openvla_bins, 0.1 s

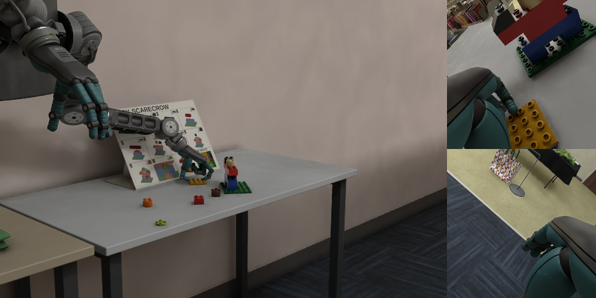R -243 -36 1023, 0 98 20, 85 10 -51, 96, tips 15 -12 123, 21 106 124, 4 106 125, -13 107 122. L -98 118 2222, 0 98 20, -99 4 -16, 30, tips 16 -16 108, 16 -77 109, 6 -44 68, -10 -40 60. Base. Camera 1308, 0 -98 -20

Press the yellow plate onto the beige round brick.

128 128 128 128 128 128 255 128 128 128 128 128 128 128 128 128 128 128 128 128 124 127 128 128 128 40 128 128 128 128 128 128 128 128 127 128 127 127 128 128 128
